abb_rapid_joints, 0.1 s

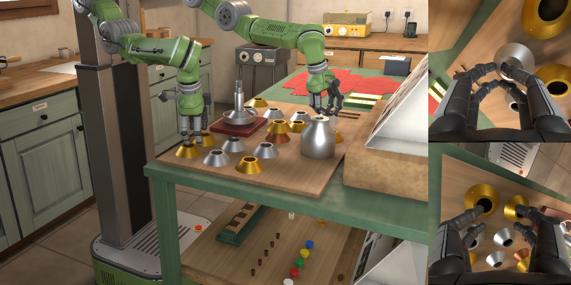R joints 18 -35 73 55 147 131 7, 384 -233 65, -10 29 -95, -33 89 30, 54, tips 18 -35 147, 18 35 147, -18 35 147, -18 -34 146. L joints -14 33 20 33 136 93 -142, 669 124 60, 21 24 -95, -62 -72 -32, 4, tips 18 7 147, 18 -13 146, -18 -8 147, -18 6 147. Torso joints 784. Base. Camera 974 -1160 481, -46 80 -38, 87 49 -3
T_ROB_R: MoveAbsJ [18.0,-35.0,73.5,54.9,146.8,130.7,6.5], vmax, fine, tool0;
T_ROB_R: g_MoveTo 53.6;
T_ROB_R: Set_thumb [18.4,-34.9,146.6];
T_ROB_R: Set_index [18.4,34.7,146.6];
T_ROB_R: Set_middle [-18.4,34.8,146.8];
T_ROB_R: Set_ring [-18.4,-34.5,146.5];
T_ROB_L: MoveAbsJ [-14.0,32.6,20.5,33.1,135.5,92.8,-141.9], vmax, fine, tool0;
T_ROB_L: g_MoveTo 4.2;
T_ROB_L: Set_thumb [18.4,6.9,146.7];
T_ROB_L: Set_index [18.4,-13.3,146.3];
T_ROB_L: Set_middle [-18.4,-7.7,147.0];
T_ROB_L: Set_ring [-18.4,6.1,147.4];
Set_torso [784.2];
Set_base [0.0,0.0,0.0];

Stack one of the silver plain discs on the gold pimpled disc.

T_ROB_R: MoveAbsJ [18.0,-35.1,73.5,55.0,146.8,130.7,6.5], vmax, fine, tool0;
T_ROB_R: g_MoveTo 53.4;
T_ROB_R: Set_thumb [18.4,-35.0,146.6];
T_ROB_R: Set_index [18.4,34.9,146.7];
T_ROB_R: Set_middle [-18.4,34.2,146.3];
T_ROB_R: Set_ring [-18.4,-34.6,146.3];
T_ROB_L: MoveAbsJ [-20.8,22.6,30.1,39.9,129.8,101.6,-144.2], vmax, fine, tool0;
T_ROB_L: g_MoveTo 0.0;
T_ROB_L: Set_thumb [18.4,-1.2,143.1];
T_ROB_L: Set_index [18.4,-1.8,142.3];
T_ROB_L: Set_middle [-18.4,1.6,141.9];
T_ROB_L: Set_ring [-18.4,-5.0,141.3];
